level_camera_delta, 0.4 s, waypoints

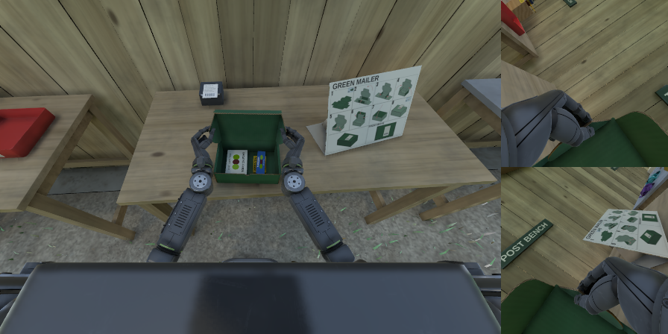R 122 458 443, -53 -17 83, 84 0 54, 0, tips 13 30 104, 17 41 104, 4 43 104, -11 42 102, -24 42 91. L -141 460 444, 54 -18 82, 84 0 -55, 0, tips 13 -32 104, 19 -43 105, 5 -44 104, -8 -33 51, -18 -33 46. Base. Head 0 58. Camera 1474, 0 85 53, 100 0 0

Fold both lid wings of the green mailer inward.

R480530459500510501500t502516494i499494497m500496498r501495498l501500500 L519531459500499500500t501485494i499507497m499507497r500500498l500500498 B500500500 E499500
